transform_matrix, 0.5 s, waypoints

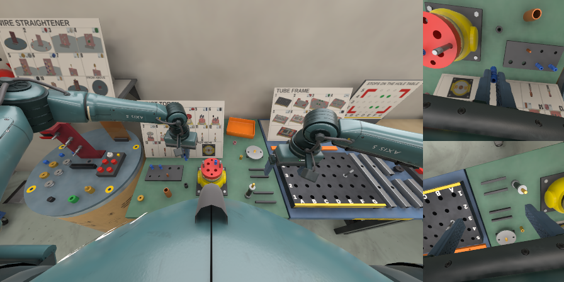R 342 -242 221, 1 0 -100, 1 100 0, 104. L 452 109 165, 1 0 -100, 13 99 0, 11. Base. Head 0 49. Camera 107 0 644, 66 0 -75, 0 -100 0
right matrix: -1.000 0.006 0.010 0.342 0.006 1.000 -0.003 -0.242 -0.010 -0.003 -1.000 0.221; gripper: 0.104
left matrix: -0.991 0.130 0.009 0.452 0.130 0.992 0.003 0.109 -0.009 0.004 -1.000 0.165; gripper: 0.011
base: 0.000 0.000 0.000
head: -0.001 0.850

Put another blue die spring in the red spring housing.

right matrix: -1.000 0.006 0.010 0.342 0.006 1.000 -0.003 -0.242 -0.010 -0.002 -1.000 0.221
left matrix: -0.975 0.224 0.003 0.432 0.224 0.975 0.002 0.026 -0.003 0.002 -1.000 0.213; gripper: 0.000
head: -0.002 0.849
